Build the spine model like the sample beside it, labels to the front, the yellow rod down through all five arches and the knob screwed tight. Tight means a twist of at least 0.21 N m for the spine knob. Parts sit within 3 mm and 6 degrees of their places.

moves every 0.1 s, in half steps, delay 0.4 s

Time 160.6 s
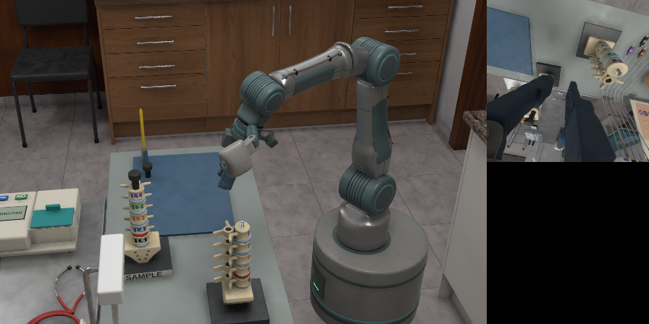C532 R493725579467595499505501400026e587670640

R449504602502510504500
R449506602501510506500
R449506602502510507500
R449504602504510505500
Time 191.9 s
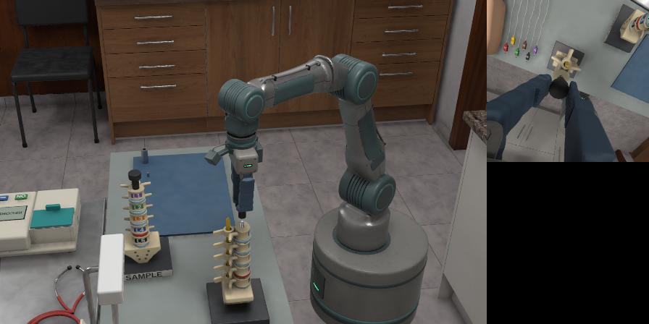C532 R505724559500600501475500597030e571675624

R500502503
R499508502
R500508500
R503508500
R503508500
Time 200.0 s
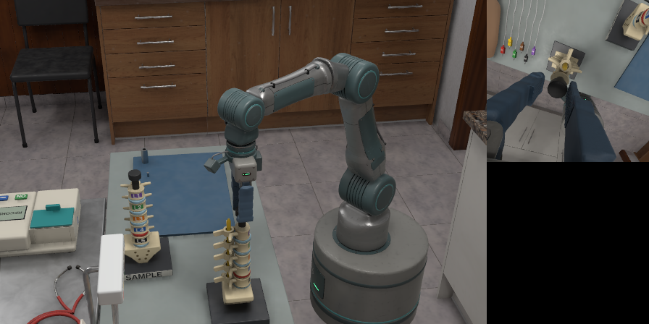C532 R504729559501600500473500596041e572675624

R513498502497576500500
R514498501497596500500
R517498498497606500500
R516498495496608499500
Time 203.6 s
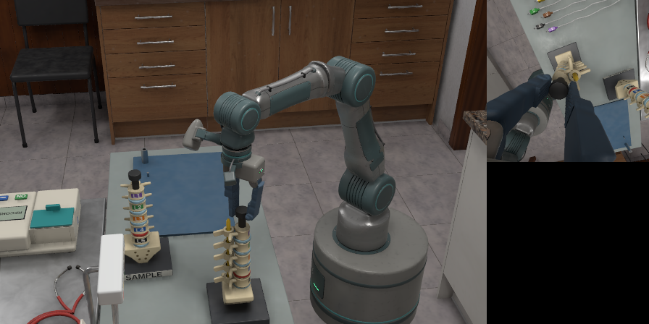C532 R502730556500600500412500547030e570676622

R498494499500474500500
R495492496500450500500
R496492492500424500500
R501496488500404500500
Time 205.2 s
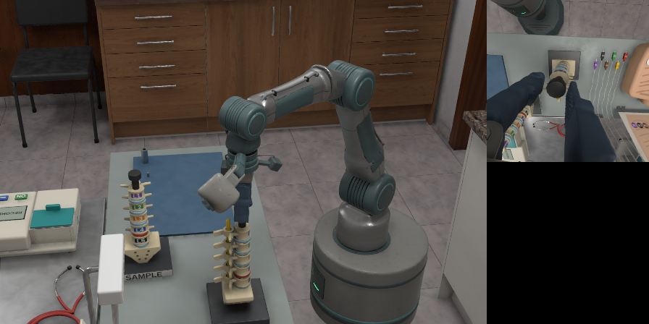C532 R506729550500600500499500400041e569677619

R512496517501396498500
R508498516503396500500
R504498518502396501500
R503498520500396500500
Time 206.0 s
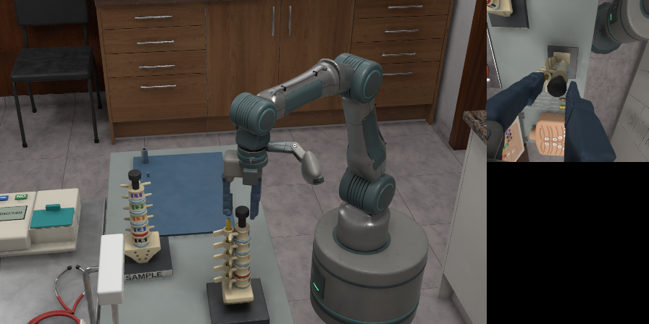C532 R510729554500600500600500502041e574674624

R489496512502396501500
R487496508502396501500
R485498506502396501500
R485500504502398501500
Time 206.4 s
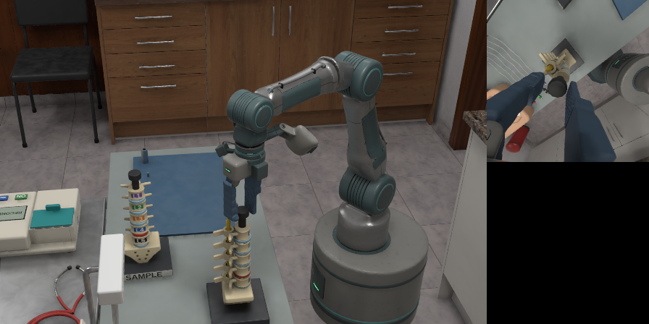C532 R509729558500600499569500573041e575674626

R488502499502414501500
R494504495502438501480
R500502497500466503500
R503498500499494502500
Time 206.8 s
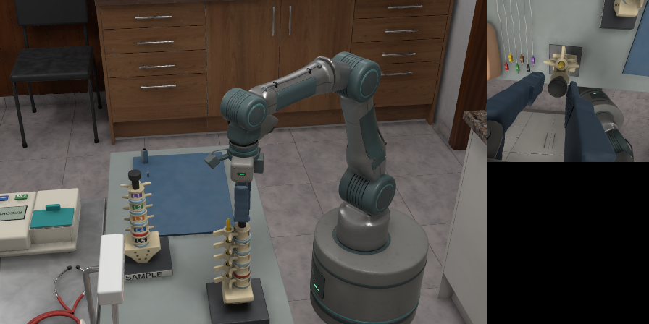C532 R505729559501600500496500600041e573674625

R507498500499524502500
R509498502498550499500
R513498502498578499500
R514498501497598500500
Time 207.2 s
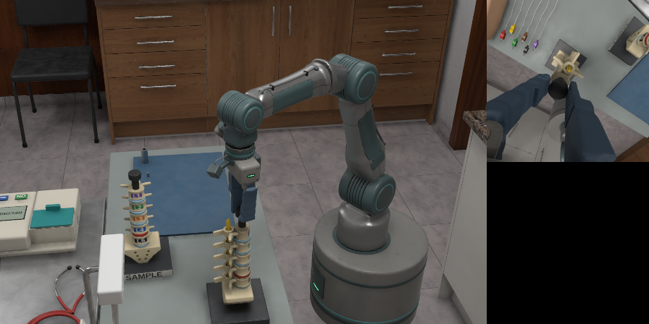C532 R504730558500600500458500591031e572675624

R517498498496606499500
R515498496496606499500
R513498492496604499500
R512498491494604501500
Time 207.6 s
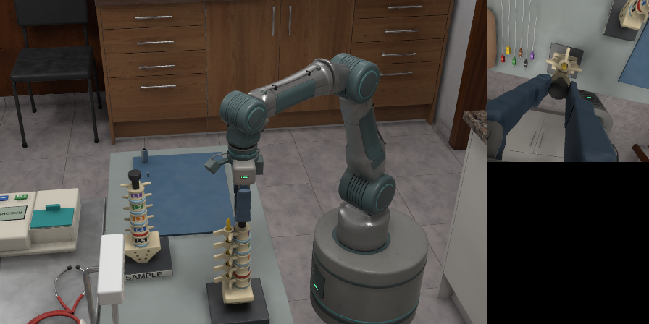C532 R505730558500600501501499600030e572674624

R510498490494606501500
R507498488496606502500
R504498488496604502500
R502498487495604504500
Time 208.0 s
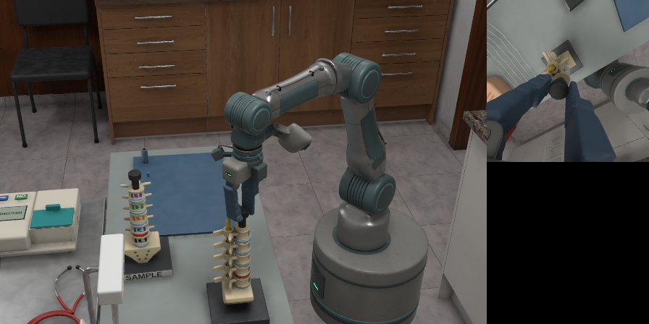C532 R508730557501600502572498569030e573674624

R500498487496604505500
R497498488498604503500
R494498491498604503500
R493498492499604504500
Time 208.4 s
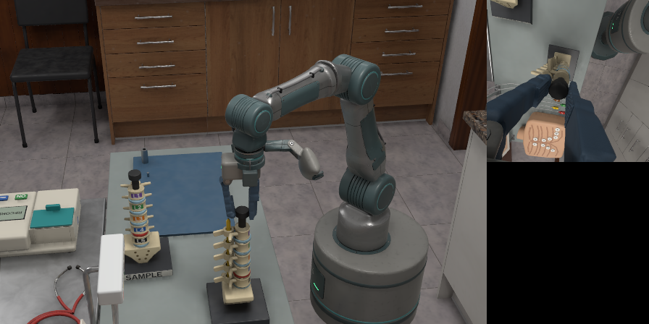C532 R509730555502600501600498495030e573675623

R492498494499604504500
R490498497500604503500
R490498500500604503500
R489498502499604502500
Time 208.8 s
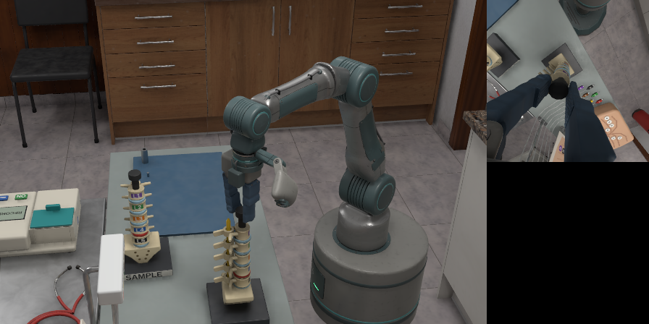C532 R508730552502600500566499425030e572675621

R489498504499604502500
R490498507500604500500
R493498510500604500500
R494498511499604502500
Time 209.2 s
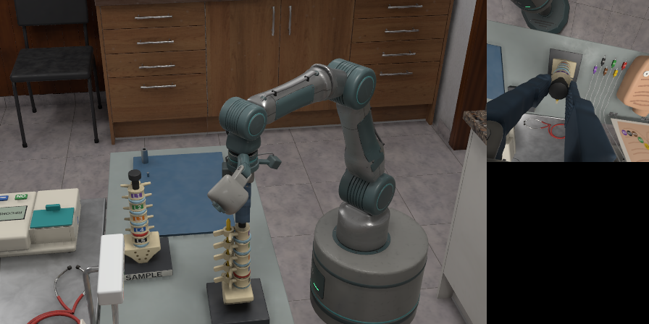C532 R505730551501600500493500400030e570676620

R496498512500604500500
R499498514500604500500
R502498514500606500500
R505498514500602500500
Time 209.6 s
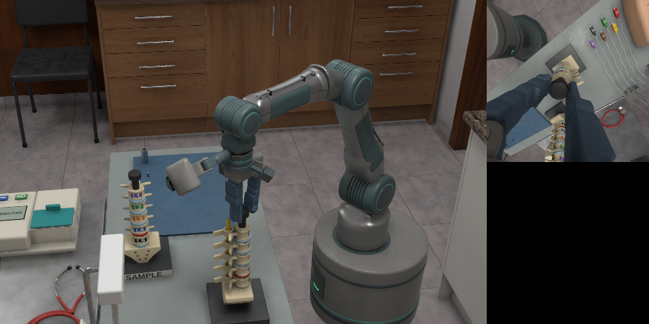C532 R503730552501600500424500435030e569677620

R506498512500584500500
R506498509500562500500
R506498505500534500500
hold
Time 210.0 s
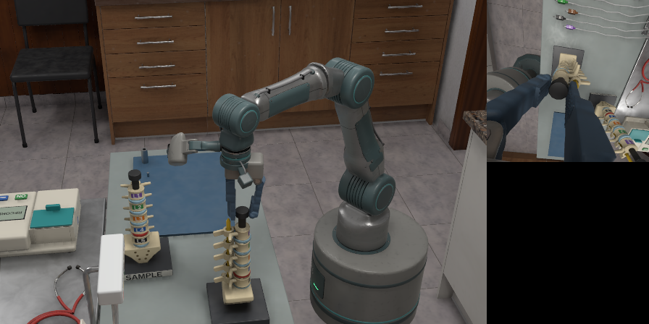C532 R502730555500600500400500510030e569676621

R504498501
R504498501500500500500
hold
hold
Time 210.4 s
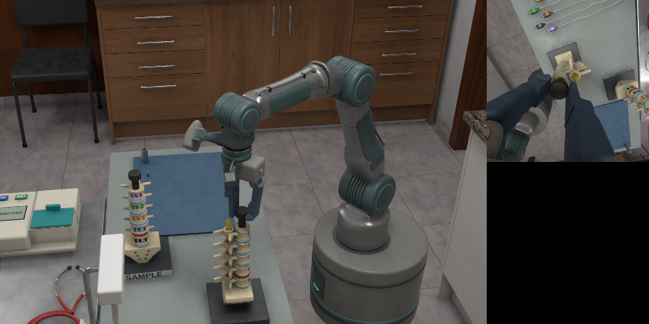C532 R502730556500600500412500547030e570676622

R502498501500498500511
R502498501500494500500
R498494499500474500500
R496490495500450500500
R497492490500424500500
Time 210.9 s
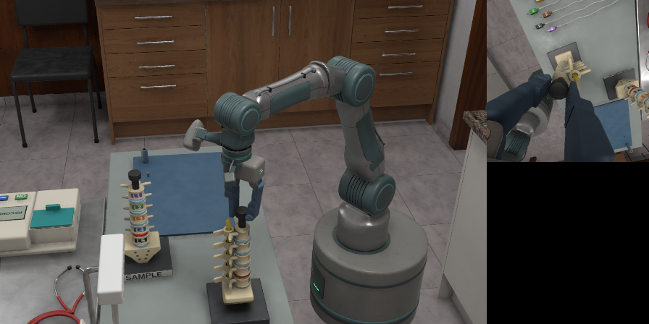C532 R502730556500600500412500547030e570675622

R498496489500404500500
R504498488500396500500
R507496488500396500500
R511496488499396502500
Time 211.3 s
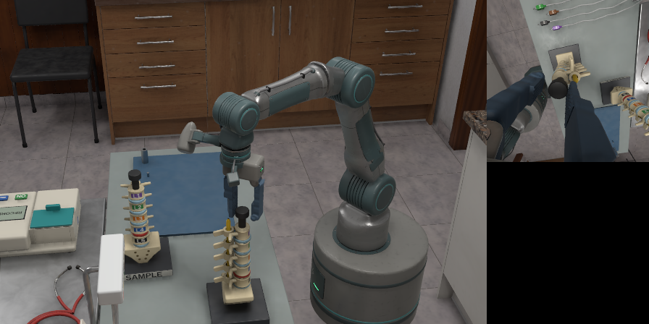C532 R501729555500600500404500529041e569676621

R513498490499396502500
R515498494500396500500
R516498495500396500500
R517498498500396500500
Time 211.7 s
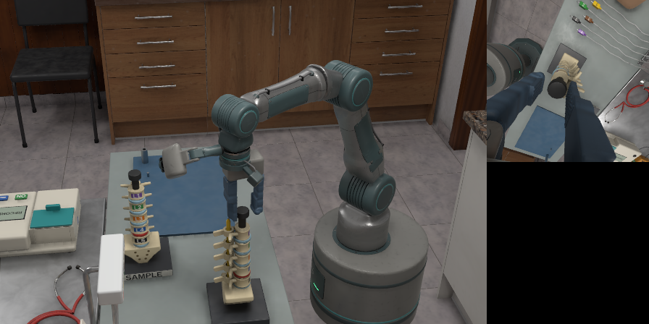C532 R502729552501600500410501455041e568677619

R518496503500396500500
R518496506500396500500
R518496509500396500500
R517498510500396500500
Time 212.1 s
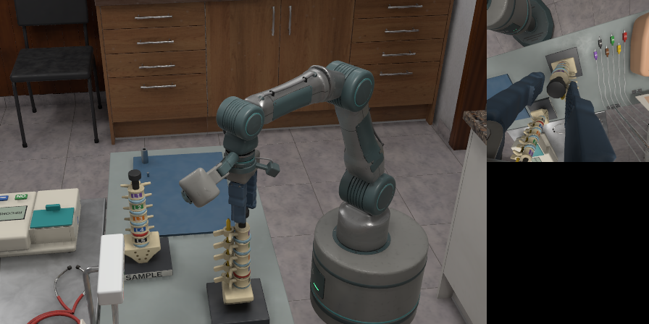C532 R504729550500600500469500405041e569677619

R515498514500396500500
R511498516503396500500
R507496518503396500500
R506498519501396498500
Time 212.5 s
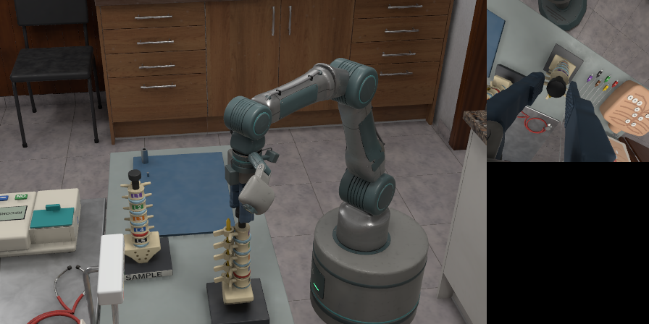C532 R508729550500600500547500412041e571676621

R503496520500396500500
R498496519502396501500
R497498518503396500500
R492498517503396500500
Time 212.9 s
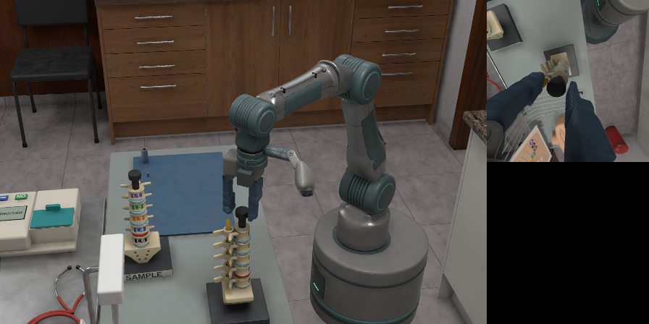C532 R510729553500600500596500472041e574674623

R491498516502396501500
R489498512502396501500
R488496509502396501500
R485496506502396501500
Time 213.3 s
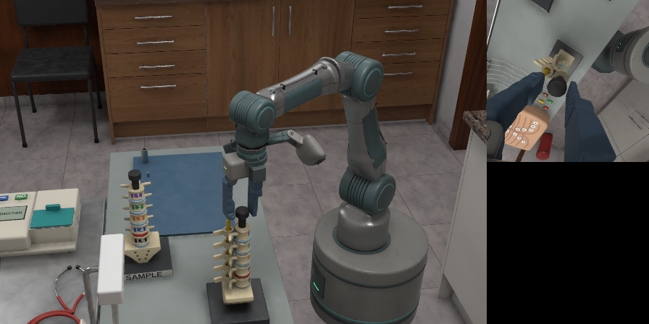C532 R510729557500600500587500549041e575674625

R485498504502398501500
R488502499502414501500
R494504495502438501480
R500502497500466500500
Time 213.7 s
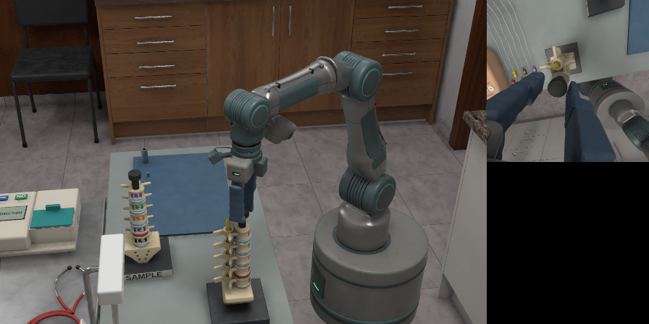C532 R507729559500600500526500597041e574674626

R503500500499494502500
R507498500499524502500
R509498502497550500500
R513498502498578499500
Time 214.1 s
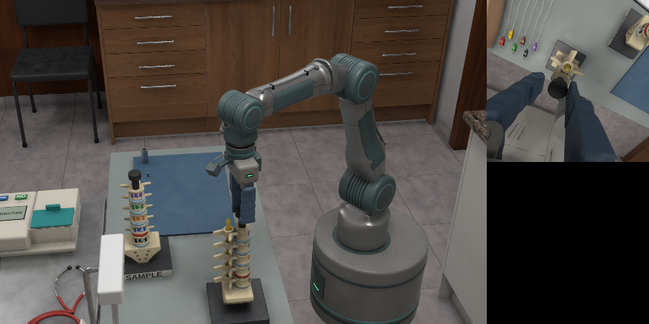C532 R504730558501600500462500593041e572675624

R514498501498598499500
R516498499497604500500
R515500496497606500500
R513500492496606499500
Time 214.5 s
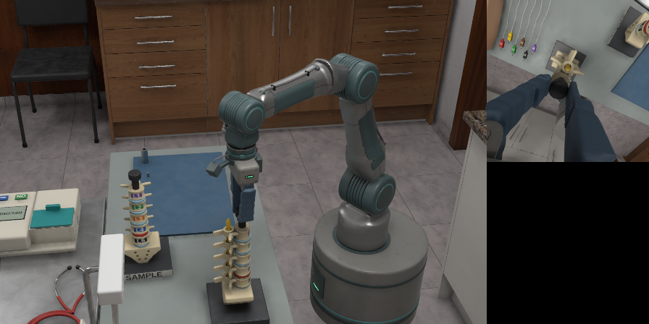C532 R505730558500600501475499597030e572674624

R512500491496604499500
R510500490494604501500
R508500489494606501500
R504498488496606502500
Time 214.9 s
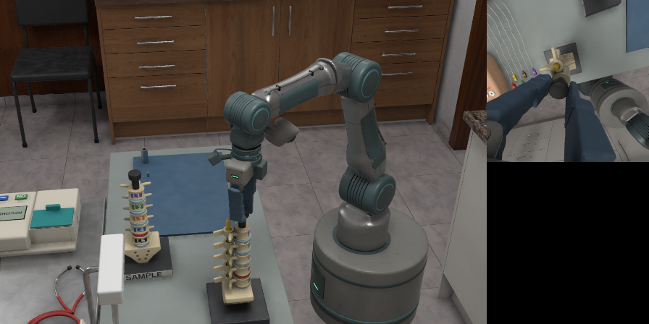C532 R507730558500600502549499587030e574674625

R501498488496604502500
R498498489498604503500
R497498490498604503500
R494498491498604503500
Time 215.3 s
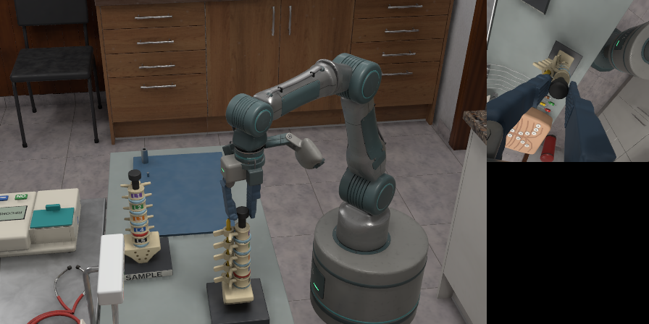C532 R509730556501600501597499525030e573674624

R493498492498604503500
R492498494498604503500
R491498498499604502500
R490498500499604502500
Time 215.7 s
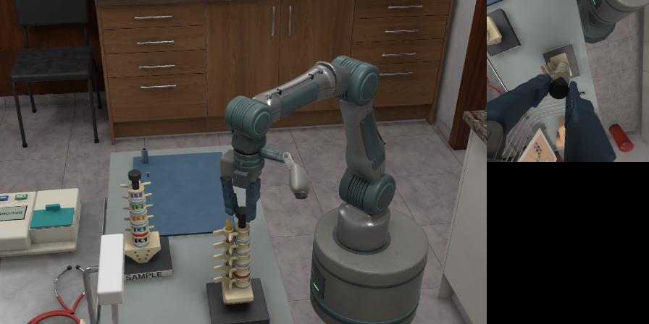C532 R509730553502600501586499448030e572675622

R490498503499606502500
R491500506499606502500
R492500507499604502500
R493500510500604500500
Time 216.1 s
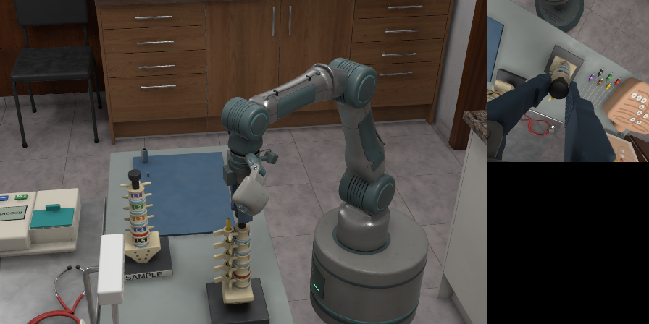C532 R506730551501600500523500403030e570676620

R494500511500604500500
R498500513499604502500
R500500513499604502500
R502500514500606500500
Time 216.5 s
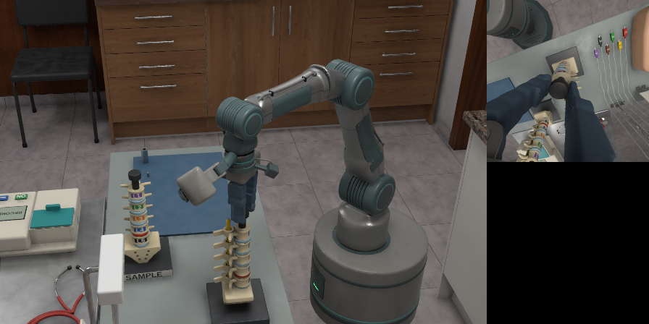C532 R503730551501600500446500416030e569676620

R505500514500602500500
R506500512500584500500
R507500508500562500500
R506500505500534500500
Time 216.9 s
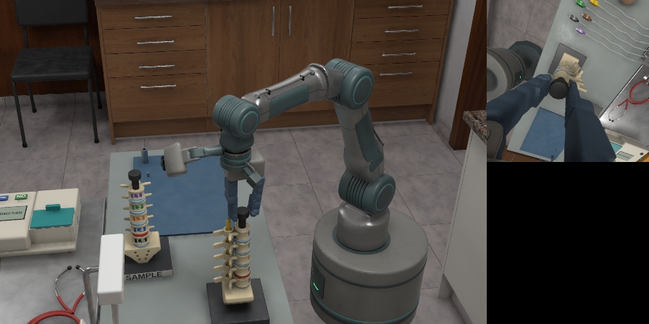C532 R502730554500600500402500479030e569676621

hold
hold
R502500501500500500511
R502498501500496500500
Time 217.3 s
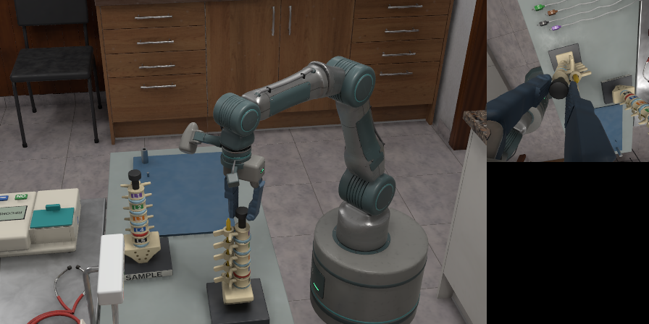C532 R502730556500600500409500542030e570676622

R498494499500474500500
R496492495500448500500
R497492490500422500500
R501496488500404500500
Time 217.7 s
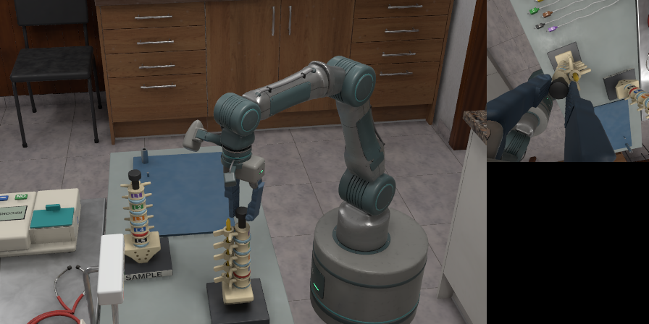C532 R502730556500600500412500547033e570676622

R504498488500398500500
R507496488499396502500
R510496490499396502500
R513496490500396500500
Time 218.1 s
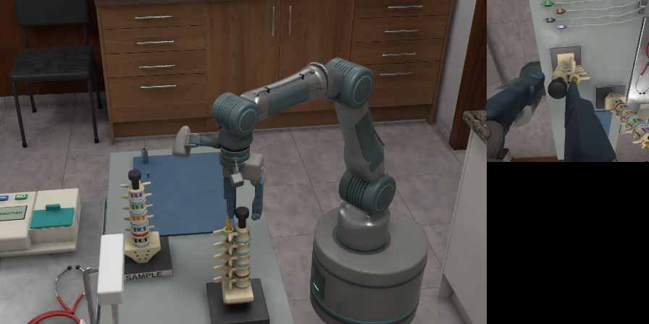C532 R501730555500600500401500513041e568676621

R516498492500396500500
R516498495500396500500
R517498500500396500500
R518496503500396500500
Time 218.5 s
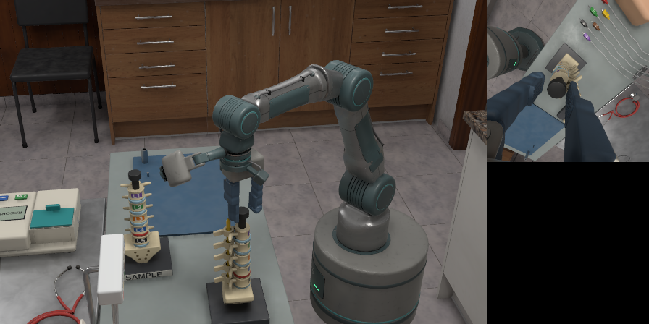C532 R502730552500600500421500439041e568677619

R518496506500396500500
R518498509500396500500
R516498509500396500500
R513496512500396500500
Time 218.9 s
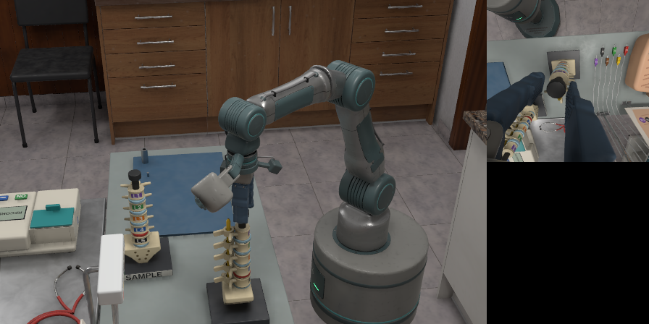C532 R505730550500600500489501401041e569677619

R511496516501396498500
R508498519503396500500
R506498519502396501500
R504496518500396500500
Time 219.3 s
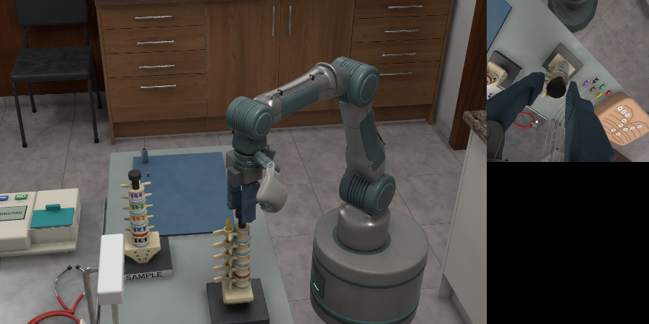C532 R509730551500600500563500423041e572675621

R500498520501396498500
R494498518503396500500
R492498517502396501500
R492498514502396501500
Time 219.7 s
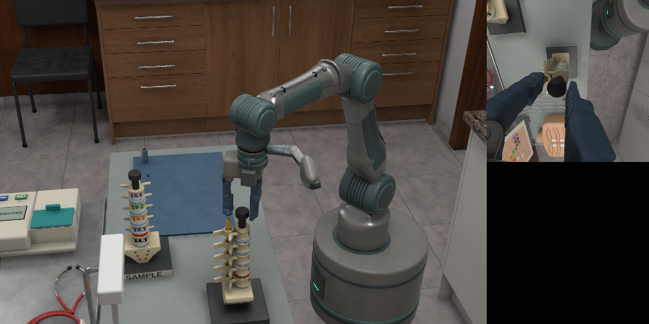C532 R510730554500600500600500492041e575674624

R489496512502396501500
R486496509502396501500
R485498506502396501500
R488498503502398501500
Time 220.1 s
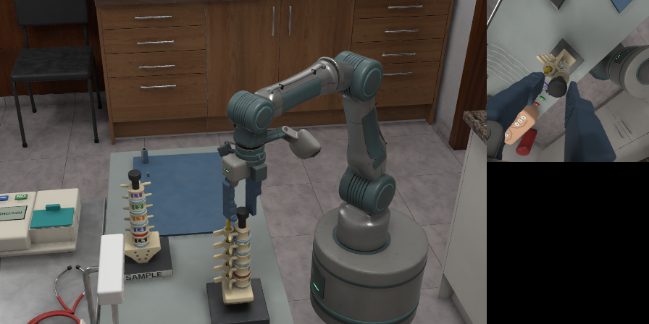C532 R509730557500600500576500565041e575674626

R491502498502414501500
R494504495502438501474
R498502496500466503500
R501500498499494502500
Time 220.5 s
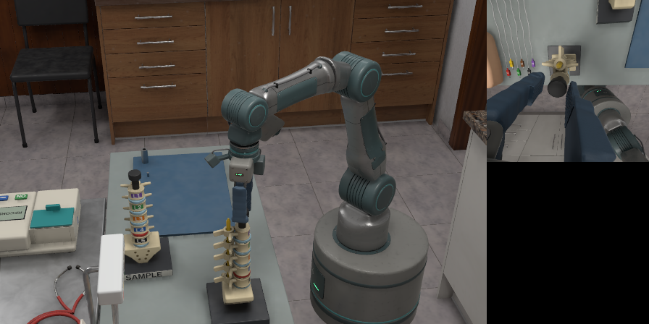C532 R506729559501600500506500600041e573674626

R506498499499524502500
R509498502498548499500
R512498501497572500500
R514498501497592500500
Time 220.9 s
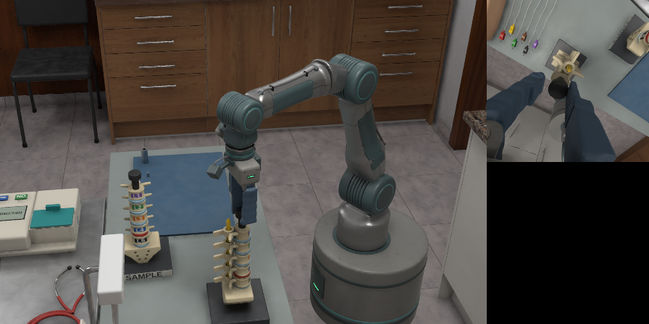C532 R504730558500600501458500591035e572675624

R516498499496600499500
R515498496496600499500
R514498495496600499500
R512498494496598499500
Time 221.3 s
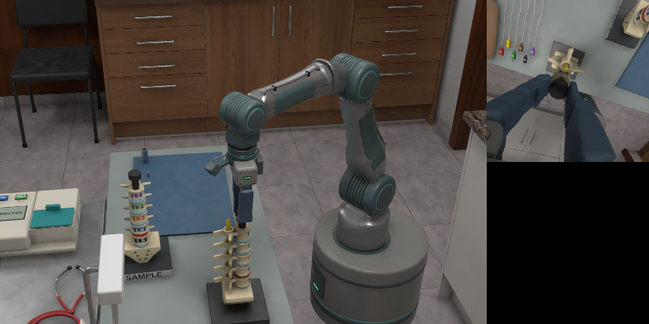C532 R505730558500600501489499599030e573674624

R509498492494598501500
R507498490494598501500
R506498489496598502500
R503498490496598502500
